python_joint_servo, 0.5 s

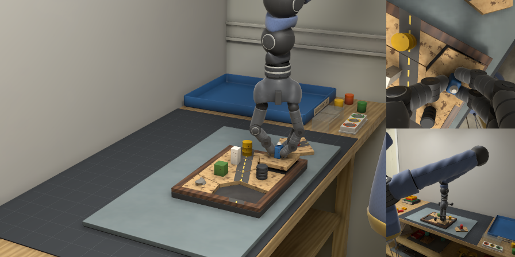R joints 115 23 -121 125 -61 9 -38, 583 -54 84, -2 -2 -100, -69 -72 3, 7, tips 0 -14 176, 15 15 178, -15 16 178. Torso joints 661. Camera -421 1004 661, 74 -58 -34, -62 -78 -1
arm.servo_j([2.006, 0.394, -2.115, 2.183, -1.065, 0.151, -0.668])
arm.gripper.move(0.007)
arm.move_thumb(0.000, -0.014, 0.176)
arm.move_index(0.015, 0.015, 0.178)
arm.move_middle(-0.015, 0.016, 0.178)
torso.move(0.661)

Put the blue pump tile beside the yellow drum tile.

arm.servo_j([1.998, 0.391, -2.118, 2.177, -1.064, 0.144, -0.671])
arm.gripper.move(0.000)
arm.move_thumb(0.000, -0.004, 0.172)
arm.move_index(0.015, 0.009, 0.176)
arm.move_middle(-0.015, 0.004, 0.173)
